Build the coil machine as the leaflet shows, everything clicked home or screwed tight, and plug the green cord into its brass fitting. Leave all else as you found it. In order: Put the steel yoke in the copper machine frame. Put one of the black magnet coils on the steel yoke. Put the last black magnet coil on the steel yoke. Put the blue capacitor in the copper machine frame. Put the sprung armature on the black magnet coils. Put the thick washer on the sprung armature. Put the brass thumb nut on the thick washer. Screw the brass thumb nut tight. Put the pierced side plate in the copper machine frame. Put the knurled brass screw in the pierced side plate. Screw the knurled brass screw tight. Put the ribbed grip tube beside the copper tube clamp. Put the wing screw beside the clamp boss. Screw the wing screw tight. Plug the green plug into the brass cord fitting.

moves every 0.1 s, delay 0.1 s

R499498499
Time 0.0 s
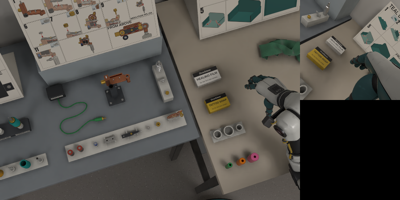C572 R591796347500600500449500586096t515488623i521606624m504606625r487607622l472604602e631812289

R499496499
R499491498e502493499
R500485498e502487498
R500479498501500500500e501480496
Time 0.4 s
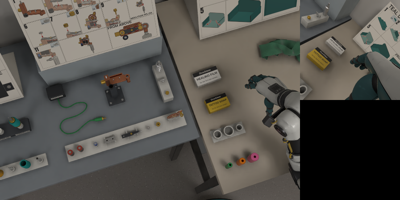C572 R591793347500600500449500586096t515488623i521606624m504606625r487607622l472604602e630810289

R500476498e500477496
R499471499e498473498
R499470499e498472499
R499471499e499473499
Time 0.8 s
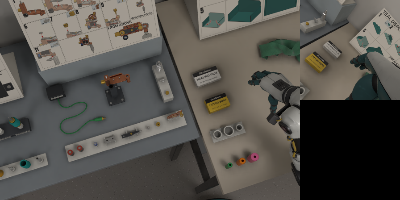C572 R591783347500600500449499586096t515488623i521606624m504606625r487607622l472604602e629800289

R499474499e500475497
R499476499e501476496
R499476499e501476496
R499477498e502476496
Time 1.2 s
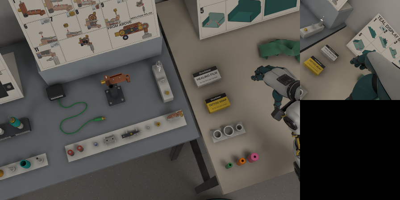C572 R591773347500600500449500586096t515488623i521606624m504606625r487607622l472604602e627790287

R499477498e502477496
R499477498e502476497
R499476499e502476498
R499477499e502476498
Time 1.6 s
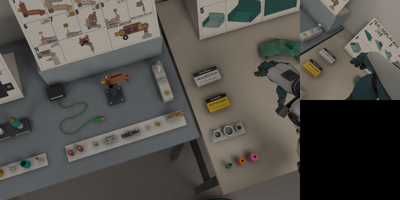C572 R591764347500600500449500586096t515488623i521606624m504606625r487607622l472604602e627780286

R500477499e503476498
R500478498e504477497
R499477498e503477498
R499478499e503477498
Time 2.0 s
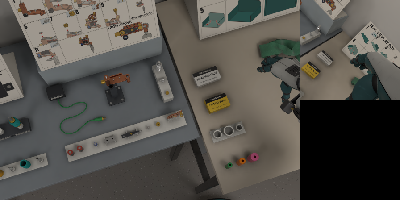C572 R591756347500600500449500586096t515488623i521606624m504606625r487607622l472604602e626771285

R499478499e503477499
R499477499e503477499
R499479498500500500500e504478498
R499485498e505482496
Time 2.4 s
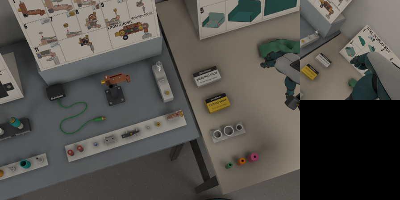C572 R591748347500600500449500586096t515488623i521606624m504606625r487607622l472604602e626762285

R499492498e505490497
hold
hold
hold
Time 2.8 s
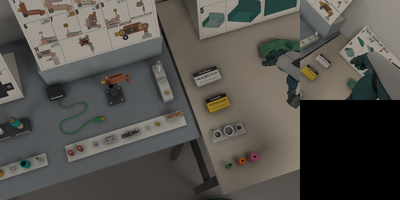C572 R591746347500600500449500586096t515488623i521606624m504606625r487607622l472604602e627760283

hold
hold
hold
B502505503
B506514508
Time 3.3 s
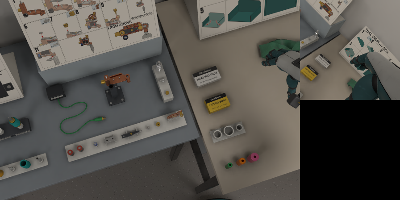C572 R591746347500600500449500586096t515488623i521606624m504606625r487607622l472604602e626760283

B511525514
B516534520
B519543526
B522551530
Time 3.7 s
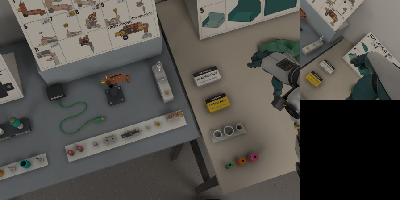C572 R573746345499600500445499583096t515488623i521606624m504606625r487607622l472604602e605760283

B525557534
B527562537
B526563538
B527565538
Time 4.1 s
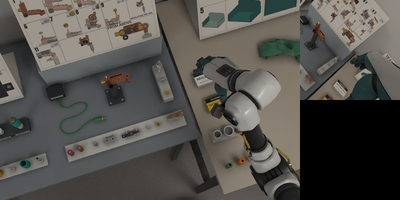C572 R533746339500600500437500577096t515488623i521606624m504606625r487607622l472604602e572760280

B527563537
B526561536
B524556533
B522550530
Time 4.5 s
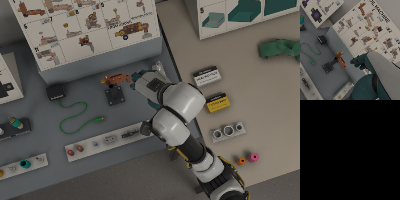C572 R491746328500600500429500570096t515488623i521606624m504606625r487607622l472604602e538760274

B518542525
B515534520
B510523514
B506513508
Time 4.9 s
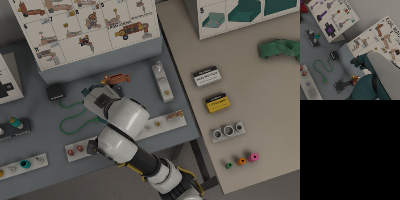C572 R464746318500600500424500565096t515488623i521606624m504606625r487607622l472604602e519760269

hold
hold
hold
hold
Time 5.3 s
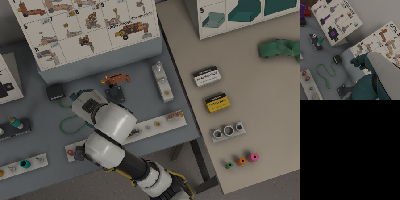C572 R462746317500600500424500565096t515488623i521606624m504606625r487607622l472604602e517760269

hold
hold
hold
hold
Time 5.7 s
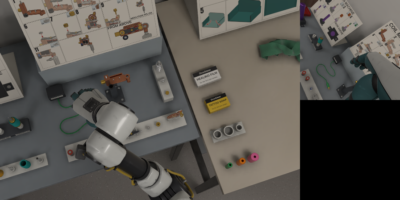C572 R462746317500600500424500565096t515488623i521606624m504606625r487607622l472604602e516760268

hold
Rm500499500
Ri498500500m500488501r500494501l500499500
Ri496500500m500457488r500467498l502482507
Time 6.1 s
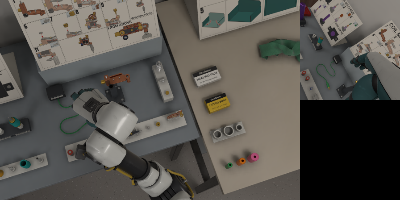C572 R462746317500600500424500565096t515488623i521606624m504606625r487607622l472604602e516760268

Ri495500500m502442464r502438474l505451500
R499498498m502456455r502445453l507438474
Ri498500500m502480465r503469452l505456455
Rl503484459
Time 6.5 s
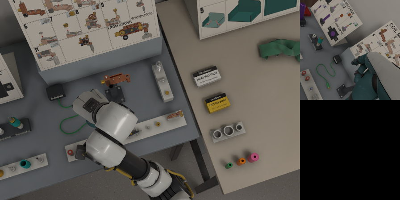C572 R462746317500600500424500565072t515488623i516604624m506546586r490542587l478544591e516760268

Rm500498493r500499491l500499480
Rm500500496r500500498
R500504498500501500500t500510501i500490501r500501496l501501497
R501515499500504500500t500512501i500489501
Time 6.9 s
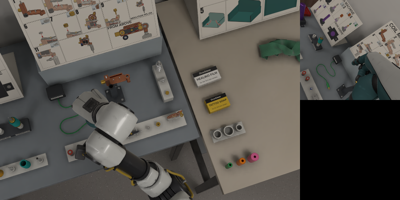C572 R462746317500600500424500565072t515488623i515605624m506543575r490539570l478538561e516760268

R502530499500507500500t500514501i500486501
R503542499500510500500t500512500i500487500
R504550499500511500500t500513500i500487500
R504553499500512500500t500513500i500488500
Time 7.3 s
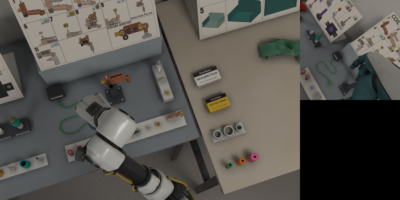C572 R463759317500600500431500572045t515505624i516586625m506544575r490540567l479539559e520767258

R504554499501513500500t500512500i500488500
R504553499501513500500t500510500i500488500
R503553500501512500500t500509500i500494500
R503554500500512500500t500508500i500496500
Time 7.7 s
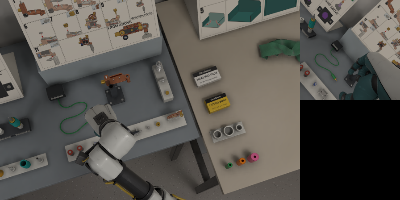C572 R464781317500600500444500583024t515519624i516572625m506544575r490540567l479539559e525774245

R503554500500512500500t500503500i499497500
R504553499500513500500t500499500i499499500
R503550500501512500500t500506499i500492499m500500499r500500498
R502546499501510500500t500502500i500499500r500500499
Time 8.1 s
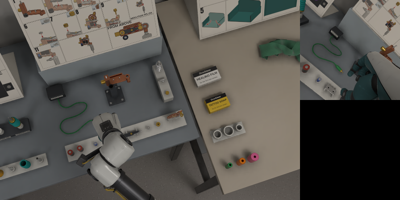C572 R466803318500600499459501591018t515523624i515570625m506544575r490540567l479539559e526776237

R502539499501507499500t501507499i501493499r500500499
R501528499500505500500t500499500i500502500m500500501
R501518500t500498500
R500507500
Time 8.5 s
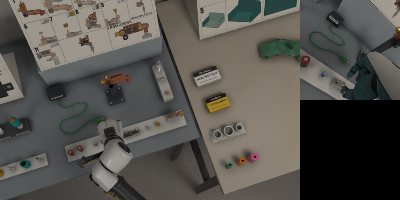C572 R466818318500600499468501595012t515528624i516566625m506543574r490540566l479539559e526777234

hold
hold
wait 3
R499497498
hold
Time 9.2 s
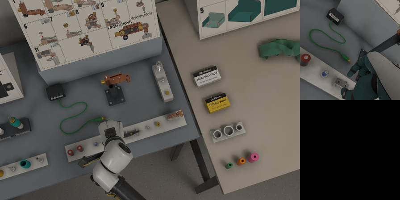C572 R466819318500600500468500595015t515525624i516568625m506544575r490540566l479539559e526777234

hold
hold
R500506499
R501512499501500499500
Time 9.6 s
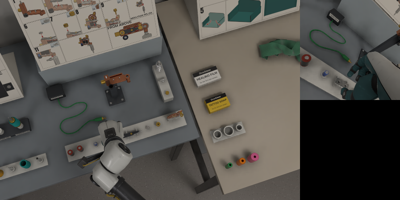C572 R466819318500600500468500595015t515525624i516568625m506544575r490540566l479539559e526777234

R501516499
R500514499
R500509499
hold
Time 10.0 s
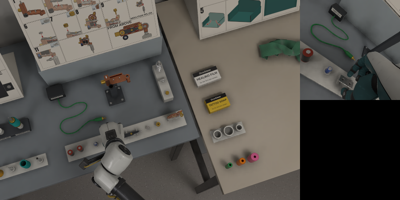C572 R467825318500600500468500595015t515525624i516568625m506544575r490540566l479539559e526777233

hold
Rt500505500i500497500
hold
Ri500497500
Rt500504500i500496500
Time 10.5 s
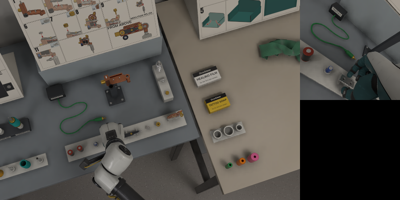C572 R467826318500600500468500595010t515530624i516565625m506543575r490540566l479539559e526777233

hold
Rt500503500i500496500
Rt500503500i500496500
Rt500504500i500498500
